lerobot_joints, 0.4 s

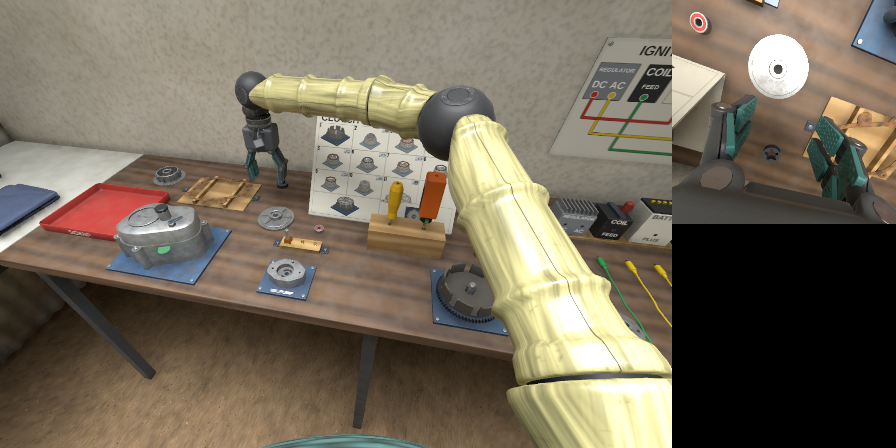R joints 104 7 74 62 110 85 -112, 893 110 118, -1 0 -100, 26 97 0, 74. Torso joints 534. Base. Camera 134 -9 571, 75 -8 -65, -11 -99 0
{"j1.pos": 104.3, "j2.pos": 7.0, "j3.pos": 74.5, "j4.pos": 62.3, "j5.pos": 109.5, "j6.pos": 85.1, "j7.pos": -112.5, "grip.pos": 66, "t1.pos": 533.7, "forward.pos": 0.0, "left.pos": 0.0, "turn_left.pos": 0.0}

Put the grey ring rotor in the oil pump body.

{"j1.pos": 98.6, "j2.pos": 1.0, "j3.pos": 73.3, "j4.pos": 43.0, "j5.pos": 107.8, "j6.pos": 85.0, "j7.pos": -122.9, "grip.pos": 64, "t1.pos": 533.7, "forward.pos": 0.2, "left.pos": 0.0, "turn_left.pos": 0.0}
